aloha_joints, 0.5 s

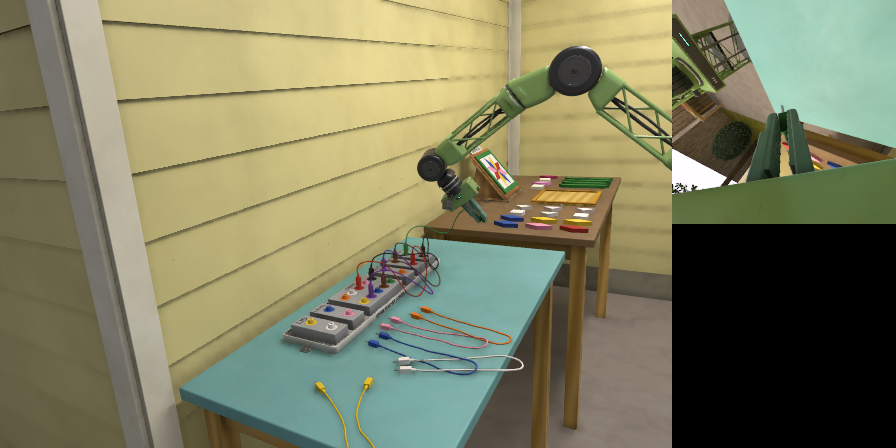R joints -6 44 84 -11 90 96, 819 29 969, -58 -25 -77, 80 -2 -60, 11. Torso joints 554. Base. Camera 358 1531 1400, 55 -80 -26, -83 -54 -8
[-0.099, 0.764, 1.464, -0.192, 1.576, 1.673, 0.10, 0.554, 0.000, 0.000, 0.000]

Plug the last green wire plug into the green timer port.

[-0.122, 0.784, 1.365, -0.316, 1.556, 2.308, 0.00, 0.554, 0.000, 0.000, 0.000]
